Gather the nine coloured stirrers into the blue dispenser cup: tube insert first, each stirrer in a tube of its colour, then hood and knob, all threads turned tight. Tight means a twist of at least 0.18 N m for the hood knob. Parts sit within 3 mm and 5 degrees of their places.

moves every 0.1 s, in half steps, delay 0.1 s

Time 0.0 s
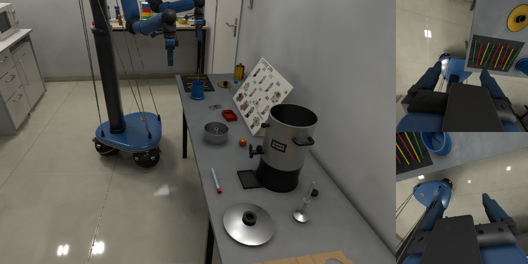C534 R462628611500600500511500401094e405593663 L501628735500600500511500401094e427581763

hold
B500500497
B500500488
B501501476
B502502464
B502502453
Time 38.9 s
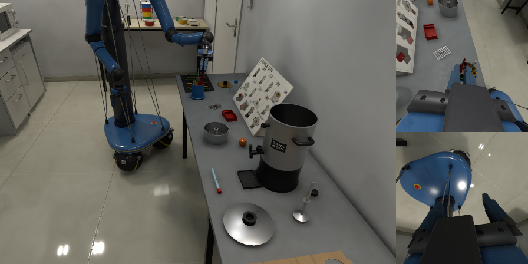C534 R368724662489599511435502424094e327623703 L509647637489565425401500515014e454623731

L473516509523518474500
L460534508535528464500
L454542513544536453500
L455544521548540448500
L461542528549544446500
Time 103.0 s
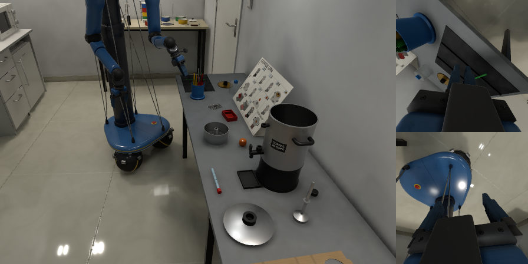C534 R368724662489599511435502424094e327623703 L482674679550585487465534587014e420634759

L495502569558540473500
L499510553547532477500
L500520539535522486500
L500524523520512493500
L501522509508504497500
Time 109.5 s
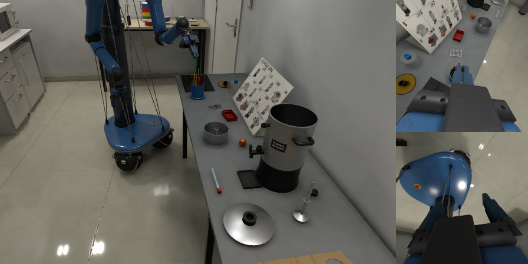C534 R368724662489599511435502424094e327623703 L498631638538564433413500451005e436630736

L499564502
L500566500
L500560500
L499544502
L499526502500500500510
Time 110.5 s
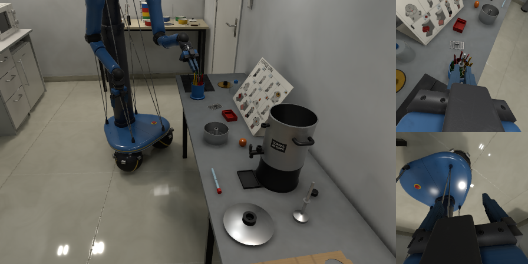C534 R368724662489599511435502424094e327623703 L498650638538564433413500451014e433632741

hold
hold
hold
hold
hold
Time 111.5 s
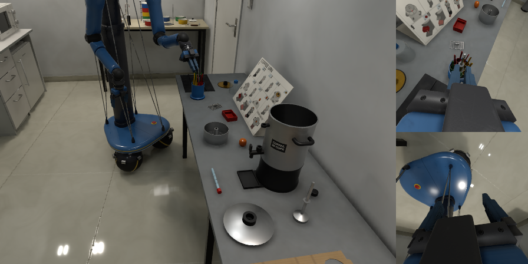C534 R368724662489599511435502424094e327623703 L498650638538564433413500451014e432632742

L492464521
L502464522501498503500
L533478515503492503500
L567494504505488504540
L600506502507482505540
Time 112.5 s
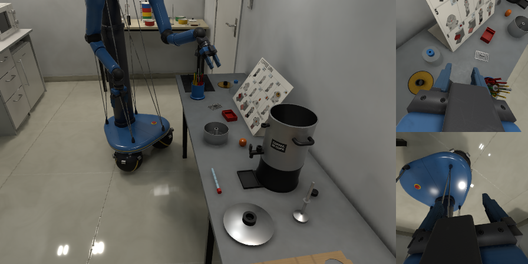C534 R368724662489599511435502424094e327623703 L536648648547572450427499431054e453623730

L607550545507480505500
L587550536505484504500
L559540520503490503500
L532526506
L511512500
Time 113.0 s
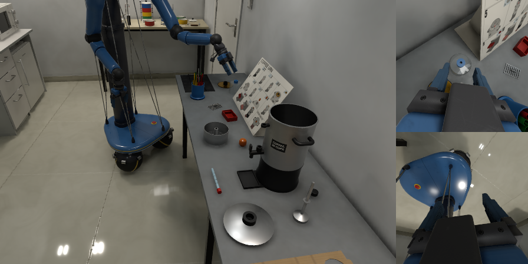C534 R368724662489599511435502424094e327623703 L559661657550577460438499422058e466615727

hold
hold
L500500500
hold
hold
hold
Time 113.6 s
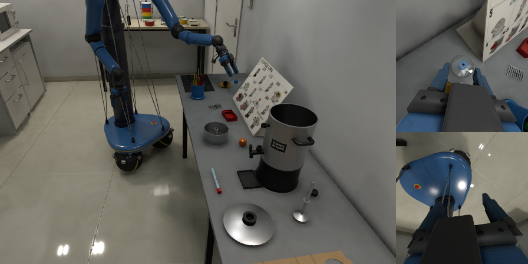C534 R368724662489599511435502424094e327623703 L560662657550577460438500422058e466615727

L496502499500498500500
L493504495
L499512491
L507520488
L515528484
L520532482
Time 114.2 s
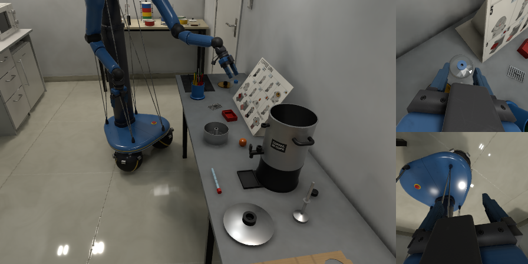C534 R368724662489599511435502424094e327623703 L561665654550577460438500421058e468613724

L518524487
L509514493
L503506497
hold
L500498500
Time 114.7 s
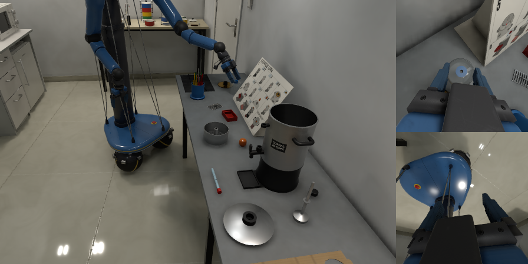C534 R368724662489599511435502424094e327623703 L564670652550577460438500421058e471608722

L500498500501500498460
L500500500501500498460
L500500500500500500460
hold
L500500500500500500460
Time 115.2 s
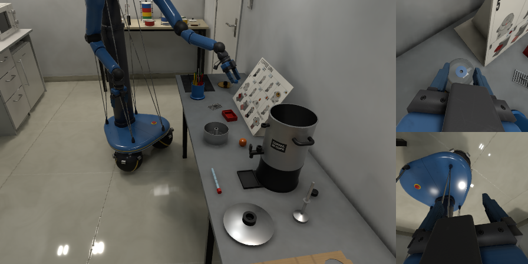C534 R368724662489599511435502424094e327623703 L564670652551577460438500421048e471608722

L500500500500500500460
hold
hold
hold
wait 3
L500486500
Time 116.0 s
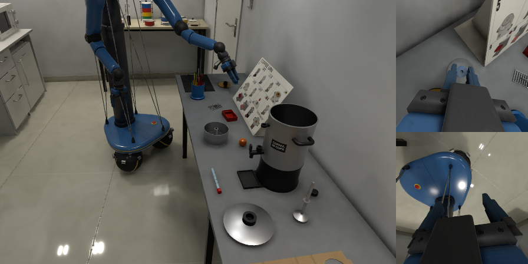C534 R368724662489599511435502424094e327623703 L564670652551577460438500421026e471608722

L498468499
L489444489500502500500
L475426475500506500500
L456416459500508500500
L438412449500510500500
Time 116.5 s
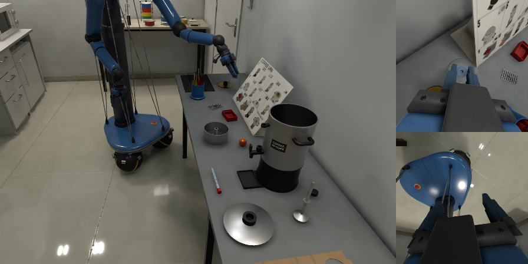C534 R368724662489599511435502424094e327623703 L559654647549577459436500423026e468611721

L424412447500512500500
L415412448500512500500
L408416454500512500500
L404426461502512501500
L401436468500512500500
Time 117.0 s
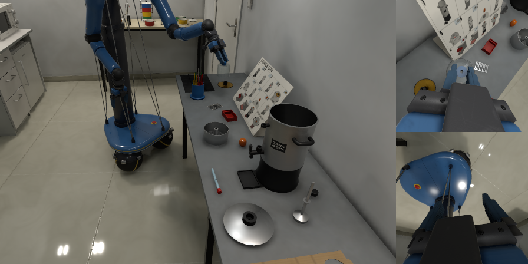C534 R368724662489599511435502424094e327623703 L535631634545577454428501431026e459614717

L400442477500512500500
L398452487500512500500
L400462494499510502500
L413476499499508502500
L433490502499508502500
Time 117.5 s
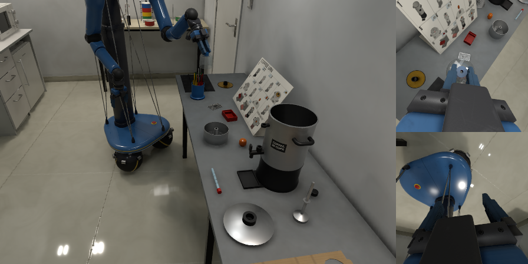C534 R368724662489599511435502424094e327623703 L507619631540576449421500439026e449618716

L459504501
L480508501
hold
L500504500
hold
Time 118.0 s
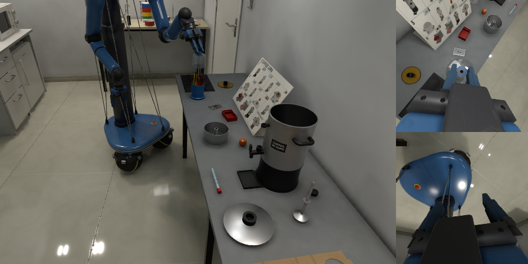C534 R368724662489599511435502424094e327623703 L503620631538577448420500440026e446620718

hold
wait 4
L498504499
L498518499
L500532500
L500542500
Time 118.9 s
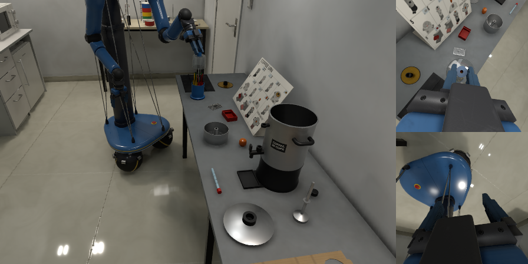C534 R368724662489599511435502424094e327623703 L503623631538577449420500440026e445621719

L499548502
L499552502
L500548500
L500536500
L499522502
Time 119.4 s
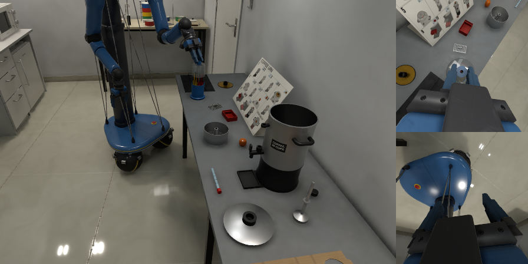C534 R368724662489599511435502424094e327623703 L503636631538577448420500440026e442624724

L499510502
hold
hold
hold
hold
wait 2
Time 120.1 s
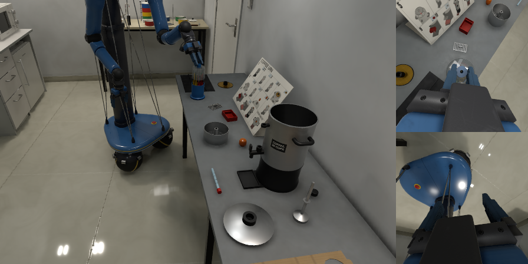C534 R368724662489599511435502424094e327623703 L503638631538577448420500440026e442624724

L500502500
L500506500
L500510500
L500510500
L500510500
L500512500
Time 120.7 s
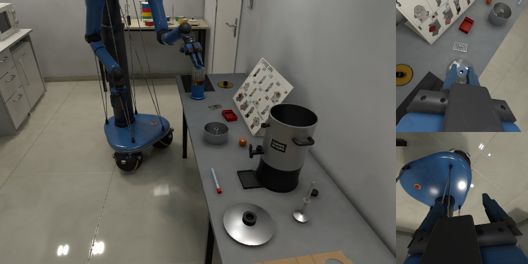C534 R368724662489599511435502424094e327623703 L503640631538577448420500440026e441625725

L501512498
L500510500501502498500
L500510500
L500510500500500500500
L500512500
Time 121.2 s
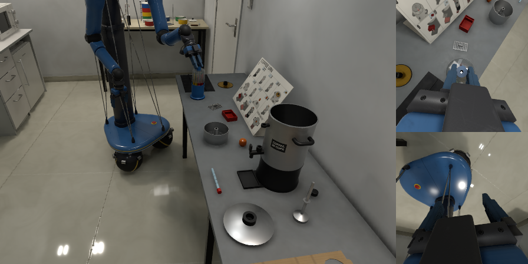C534 R368724662489599511435502424094e327623703 L503643631539576448420500440026e441625725

L500500500500500500500
hold
hold
L500500500
hold
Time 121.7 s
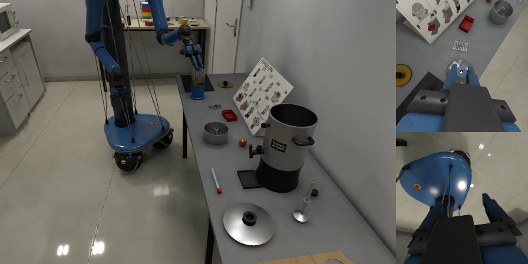C534 R368724662489599511435502424094e327623703 L503643631539576448420500440026e441625726

hold
hold
hold
hold
hold
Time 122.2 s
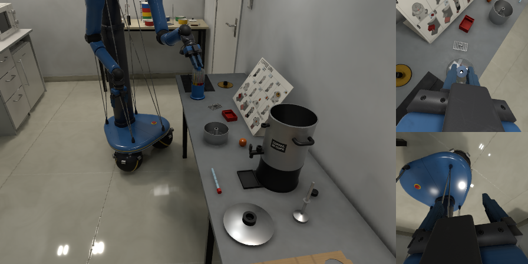C534 R368724662489599511435502424094e327623703 L503643631539576448420500440026e441625725

L502500501
L502502501
L499502502
hold
L499502497
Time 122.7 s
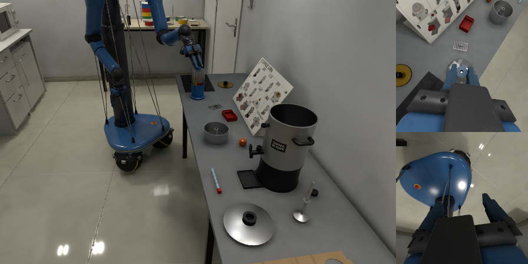C534 R368724662489599511435502424094e327623703 L503643631539576448420500440026e441625726

hold
L502498501
L501498503
L498498499
hold
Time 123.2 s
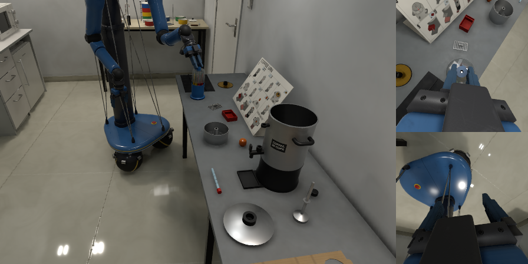C534 R368724662489599511435502424094e327623703 L503643631539576448420500440026e441625726

L501500498
L503500499
hold
L500502500
L500506500
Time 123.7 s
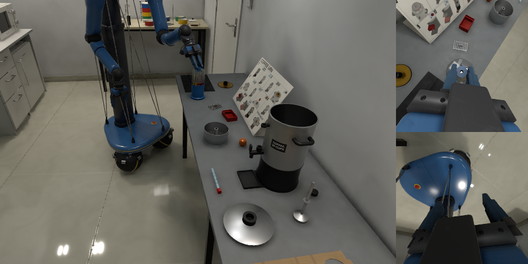C534 R368724662489599511435502424094e327623703 L503643631539576448420500440026e441625726

L500510500
L500510500
L500510500
L500510500
L500510500
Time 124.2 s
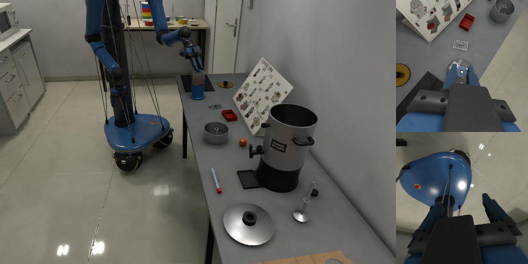C534 R368724662489599511435502424094e327623703 L503646631539576448420500440026e440626726

L500510500
L500508500
L500504500
hold
hold
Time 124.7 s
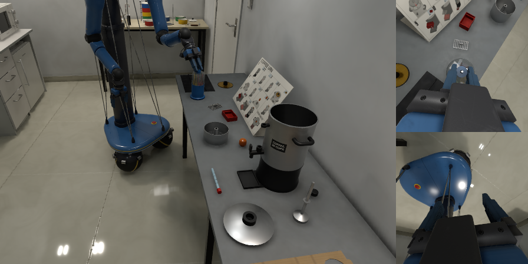C534 R368724662489599511435502424094e327623703 L503647631539576448420500440026e440626727

hold
hold
L500500500
hold
hold
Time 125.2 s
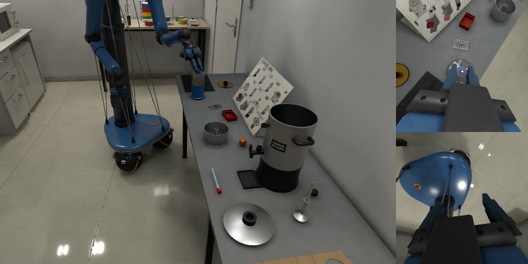C534 R368724662489599511435502424094e327623703 L503647631539576448420500440026e440626727

hold
hold
L500500500500500500519
hold
hold
hold
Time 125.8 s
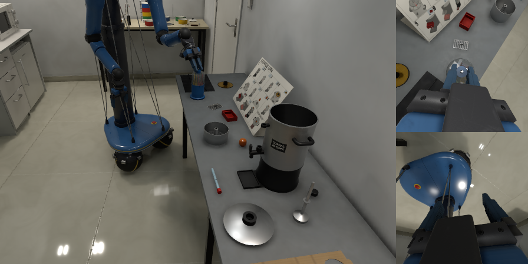C534 R368724662489599511435502424094e327623703 L503647631539576448420500440026e440626727

hold
hold
hold
hold
hold
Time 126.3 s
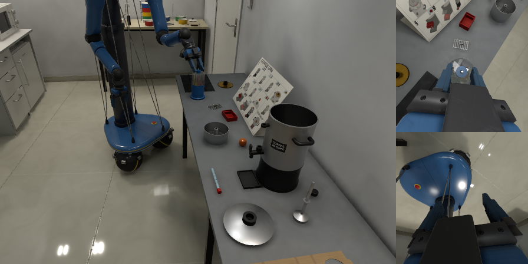C534 R368724662489599511435502424094e327623703 L503647631539576448420500440045e440626727

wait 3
R514494492501502498460 L495494507
R531484482500504496460 L487486517502500501500
R553472462501506492460 L481474527
R574460447501508487500 L482464531500498500500
R585448430500510483463 L501464526494496498500
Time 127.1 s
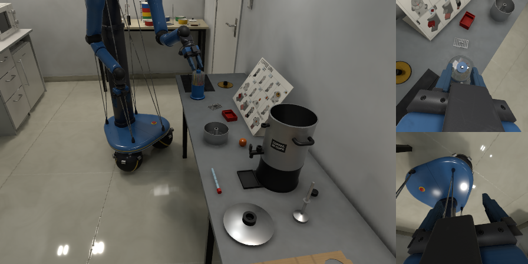C534 R377720656494599512433505426081e332626699 L500643635539577449420500440045e438627730

R585442419501510481500 L526464516491492495500
R579438412498510482500 L556460511485486490500
R569436409496510481500 L580450509480482486540
R555436406496508481500 L594442517479480483540
R544436403494508483500 L597436522476480480540
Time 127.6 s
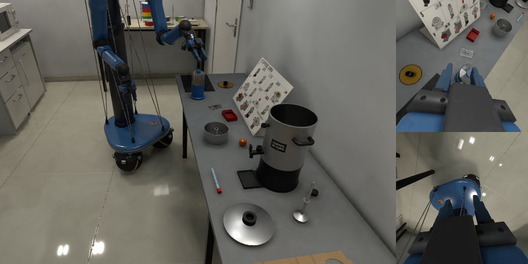C534 R399702630515598510428517433052e346632689 L516629640553564444429498430045e441627731

R531434403491508484500 L596432528476480478540
R518434402489506483500 L592432533478480479540
R502436400489506485500 L581436535480482479534
R489436401489506485500 L566446534483486483500
R476438405486504486500 L545460523488490487500
